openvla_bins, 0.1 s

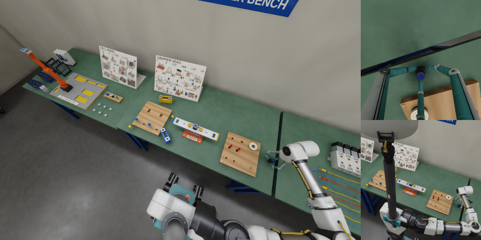R 627 282 924, 0 47 88, -95 27 -14, 28, tips 0 -21 199, 17 10 200, -18 10 200. Base. Camera 972, -1 -47 -88

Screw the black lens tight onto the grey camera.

128 128 128 128 128 128 18 128 132 127 123 126 127 133 125 126 128 128 128
